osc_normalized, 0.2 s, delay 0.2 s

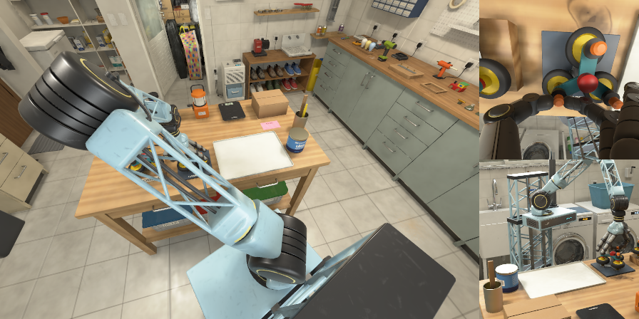R 687 54 983, 0 0 -100, -34 -94 0, 14, tips 0 -21 156, 30 118 162, 0 17 158, -30 115 165. Camera 4 160 1712, 54 -37 -76, -56 -83 0

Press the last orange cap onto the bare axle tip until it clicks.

[0.000, 0.000, 0.000, 0.000, 0.000, 0.000, 0.46, 0.000, -0.053, 0.006, 0.000, 0.029, -0.030, 0.000, 0.064, 0.007, 0.000, 0.042, -0.036]
